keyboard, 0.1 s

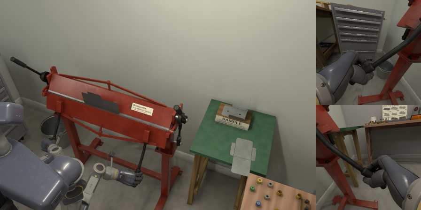R -104 1351 851, 51 69 51, 82 -21 -54, 11, tips 17 34 125, 21 60 125, 4 60 125, -12 60 122, -28 63 109. L -641 1352 1087, 3 69 73, 95 20 -22, 3, tips 17 -33 123, 20 -52 125, 5 -49 122, -12 -54 120, -28 -62 109. Base. Camera 1945, 0 69 72, 100 0 0

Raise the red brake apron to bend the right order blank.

R> d3 f10 w12 i1 q1 j1 x11 L> d6 f10 w11 e1 l2 x3 thumb -1 2 0 index -1 0 -1 middle 0 0 -1
